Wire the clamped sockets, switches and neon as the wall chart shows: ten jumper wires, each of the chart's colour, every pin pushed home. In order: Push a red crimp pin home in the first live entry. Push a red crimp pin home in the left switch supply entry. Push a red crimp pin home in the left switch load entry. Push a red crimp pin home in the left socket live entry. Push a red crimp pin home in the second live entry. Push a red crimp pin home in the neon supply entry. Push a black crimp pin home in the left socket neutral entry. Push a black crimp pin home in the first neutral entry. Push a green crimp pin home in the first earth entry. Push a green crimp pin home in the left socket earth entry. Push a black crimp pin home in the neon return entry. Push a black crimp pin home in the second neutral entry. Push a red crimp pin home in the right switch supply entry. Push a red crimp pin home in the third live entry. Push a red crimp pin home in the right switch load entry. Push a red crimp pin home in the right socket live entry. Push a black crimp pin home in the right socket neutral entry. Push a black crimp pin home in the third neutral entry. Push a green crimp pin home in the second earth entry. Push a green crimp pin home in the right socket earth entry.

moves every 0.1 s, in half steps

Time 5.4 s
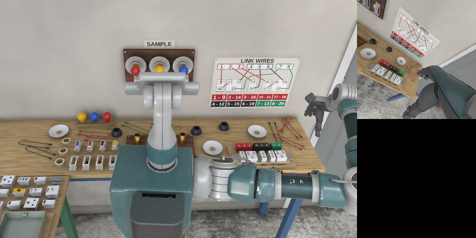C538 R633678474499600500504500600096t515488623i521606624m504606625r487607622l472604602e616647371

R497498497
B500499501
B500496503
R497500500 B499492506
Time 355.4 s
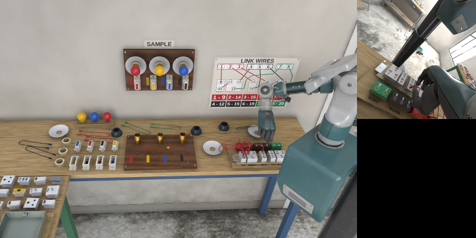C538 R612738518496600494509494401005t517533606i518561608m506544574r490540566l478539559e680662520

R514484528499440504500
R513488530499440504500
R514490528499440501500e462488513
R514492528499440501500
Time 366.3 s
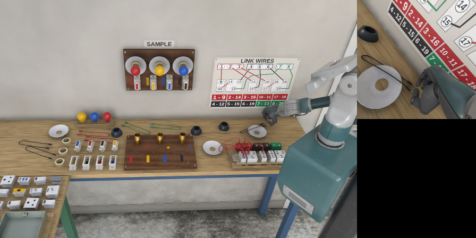C538 R631757571501599511459490591000t518536605i519558606m506543573r490541565l479539558e701667507

R496530490478482545500t500497502i500503502m500500501r500500501l500500501
R494528492482486538500
R496526496487490527500i499504502
R496520496493494516500
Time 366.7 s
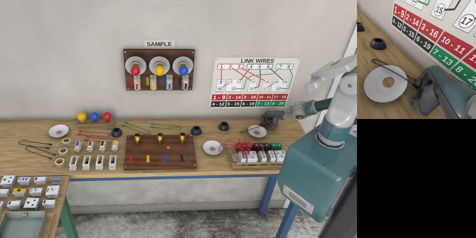C538 R629764570473596496452490587004t518533607i518561608m506543574r490541566l479539559e701668507

R497512497499496507500
R499508493500498503500
R500506494
hold
hold
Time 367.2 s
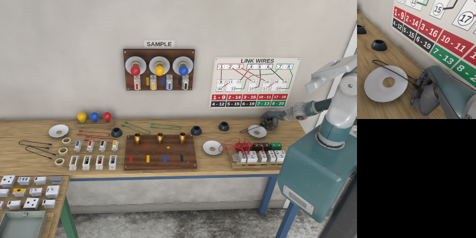C538 R629765570470595495451489586003t518534606i518561608m506543574r490541566l479539559e700668508

Rt499498501
hold
hold
R500502494
R501498493t499498502
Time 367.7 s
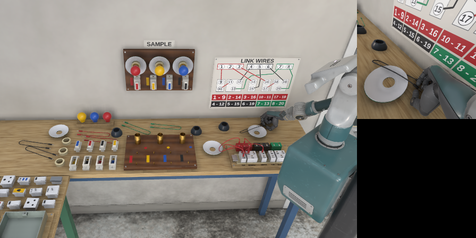C538 R628765570470595495451489586004t518533606i518561608m506543574r490541566l479539559e700667508

R503498489
R504500484
R504504487
R503506491t500498501
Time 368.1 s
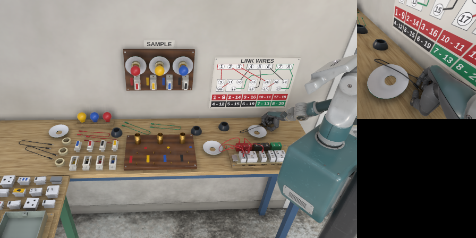C538 R629765568470595495451489587004t517534606i518561608m506543574r490541566l479539559e702668507

R500506494
hold
hold
R499500499t500500502i501497500
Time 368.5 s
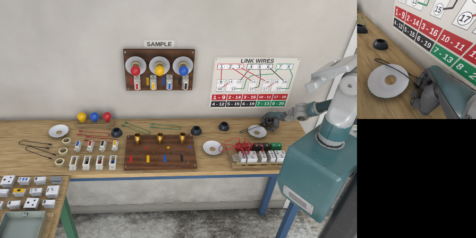C538 R629765568471595495451489587003t518534605i518561608m506543574r490541566l479539559e702668506

R499494499t500503501i501495500
R497494500i501495500
Rt500503500i500495500
R497498497t500502500i500495500
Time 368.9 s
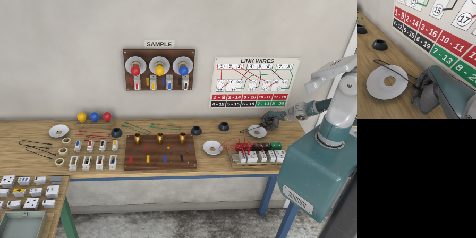C538 R629764569471595495451490587000t518536607i519556609m506543574r490541566l479539559e701667507

Rt500498499i500499499
Rt501509494i502491493m500500499r500500499l500500499
Rt503519487i504483486m500500497r500500497l500500497
R497496497t504524482i506478482
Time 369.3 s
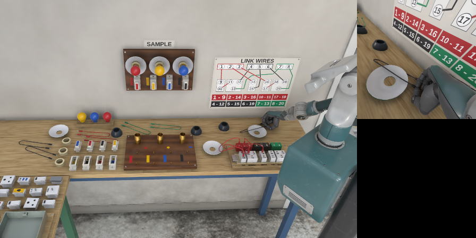C538 R629764569471595495451490587000t518539604i519553607m507543572r490541564l479539557e701667507

R496492496t503522484m500500497r500500497l501501497
R496482496t504523484i506477482m500500497r500500497l501501498
R499474496i506477481m500500497l501501498
R500470497m500500497r500500497l500500498
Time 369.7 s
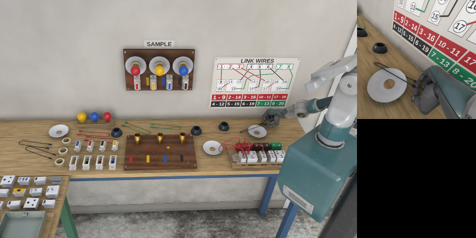C538 R629760569471596495451489587000t518539605i519553607m507543568r490541561l479540555e702664506

R499474496
R497486494t503523483m500500497r500501497l500500498
hold
Rm500500497l500501498
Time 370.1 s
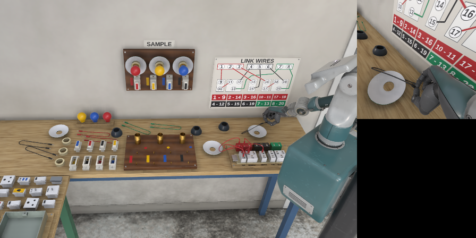C538 R629757569471596495451489587000t518539605i519553607m507544565r490541558l479540552e703663505

Rm500501498r499501498
hold
hold
hold
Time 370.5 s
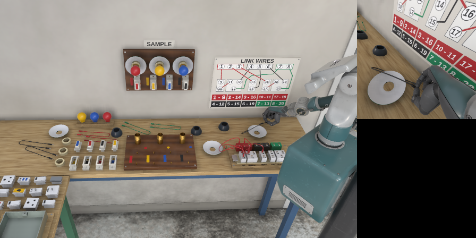C538 R629757569471596495451489587000t518539605i519553607m507544563r490542556l478541551e703663505

hold
hold
hold
hold
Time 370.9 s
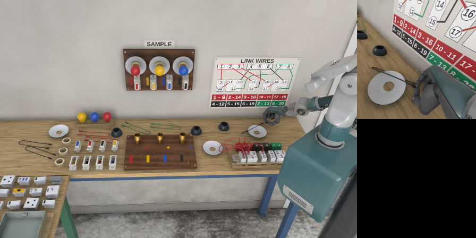C538 R629757569471596495451489587000t518539605i519553607m507544563r490542556l478541551e703663505

hold
hold
hold
hold
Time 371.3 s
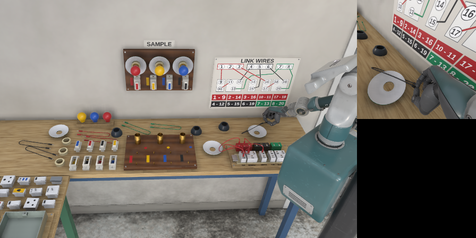C538 R629757569471596495451489587000t518539605i519553607m507544563r490542556l478541551e703663505

hold
hold
hold
hold
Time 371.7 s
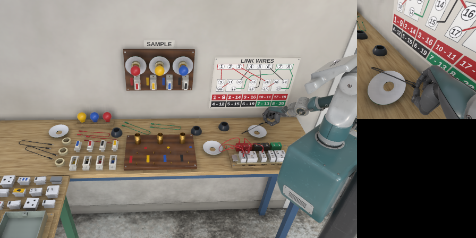C538 R629757569471596495451489587000t518539605i519553607m507544563r490542556l478541551e703663505

hold
hold
hold
hold
R487478493e506504494
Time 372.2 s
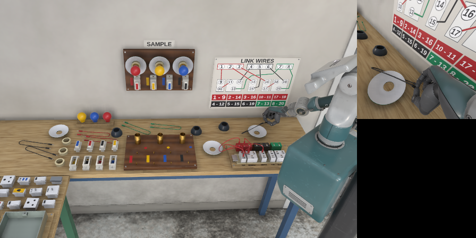C538 R629757569471596495451489587000t517539605i519553607m507544563r490542556l478541551e703663505

R476456493500500497500e513506487
R456436490500500494500
R439426491501500493500
R424418492503500491500
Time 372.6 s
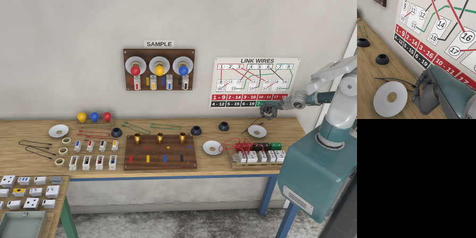C538 R622745568474596495451491587000t517539605i519553607m507544563r490542556l478541551e705663504

R414414494503502489500
R412408492501502487500t504523484i506477479m500501499r500501500l500501500
R416404491501500487500e461488534
R428398491501500487500e463498529
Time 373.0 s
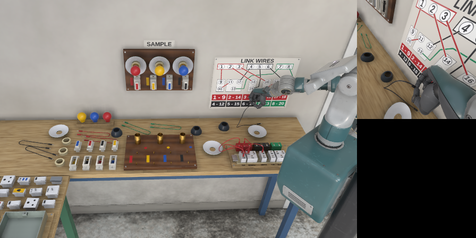C538 R606729568481598497451493587000t517539605i519553607m507545563r490542556l478542551e697658510

R439392491501500487500e458486529
R448380493504500487500e459464524
R463376495504500487500
R476374496503500486500
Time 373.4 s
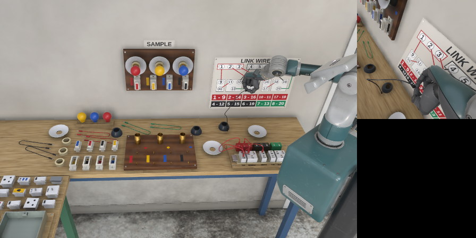C538 R593703566491600499451497587000t517539605i519553607m507545563r490543556l478542551e689653515

R486378497501500487500
R490390496501500490500
R493406496501500493500e479460502
R496432496
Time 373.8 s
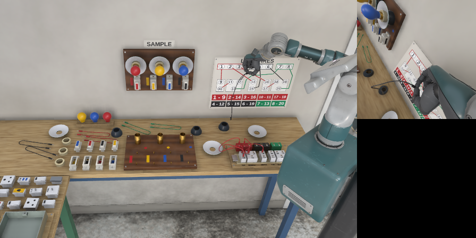C538 R591680566499600500451500587000t517539605i519553607m507545563r490543556l478542551e683644517

R499454496500500497500
R500478497
hold
R500498497
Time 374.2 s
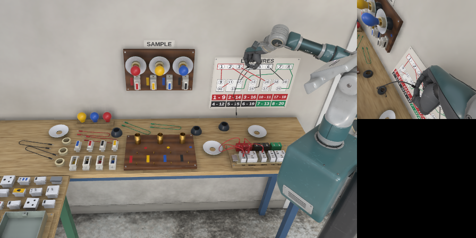C538 R591674566500600500450500587000t517539605i519553607m507545563r490543556l478542551e681641517

hold
hold
hold
hold
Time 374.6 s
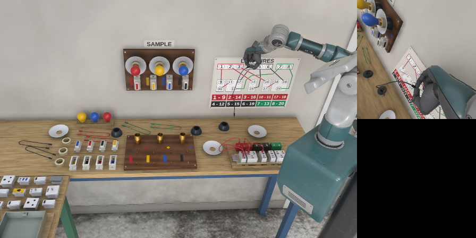C538 R591673566500600500451500587000t517539605i519553607m507545563r490543556l478542551e681641517

hold
hold
hold
hold
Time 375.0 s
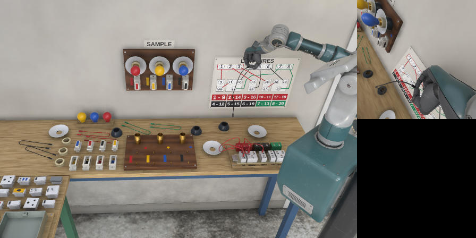C538 R591674566500600500451500587000t517539605i519553607m507545563r490543556l478542551e681641517

hold
hold
hold
hold
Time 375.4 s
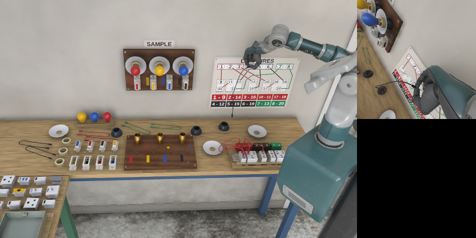C538 R591674566500600500451500587000t517539605i519553607m507545563r490543556l478542551e681641517

hold
hold
hold
hold
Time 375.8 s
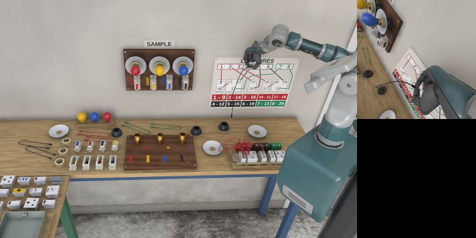C538 R591674566500600500451500587000t517539605i519553607m507545563r490543556l478542551e681641517

hold
hold
hold
hold
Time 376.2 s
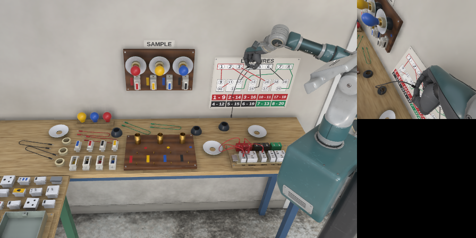C538 R591674566500600500451500587000t517539605i519553607m507545563r490543556l478542551e681641517

hold
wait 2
R517500497500514500500
R538500495500528500500t504522485i506477478
R559502494501542501500
